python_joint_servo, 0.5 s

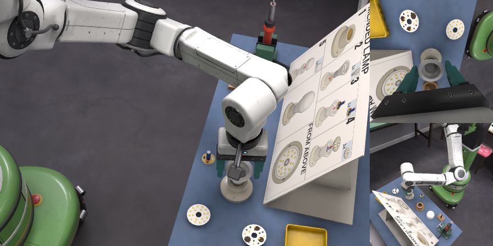R joints -72 51 85 105 -52 -103 -132, 731 88 80, 0 0 -100, -96 -27 0, 66. Torso joints 485. Camera 823 -537 1126, -19 55 -82, 95 32 0
arm.servo_j([-1.263, 0.882, 1.487, 1.827, -0.911, -1.793, -2.300])
arm.gripper.move(0.066)
torso.move(0.485)

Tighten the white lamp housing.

arm.servo_j([-1.262, 0.870, 1.475, 1.830, -0.902, -1.806, -2.411])
arm.gripper.move(0.053)
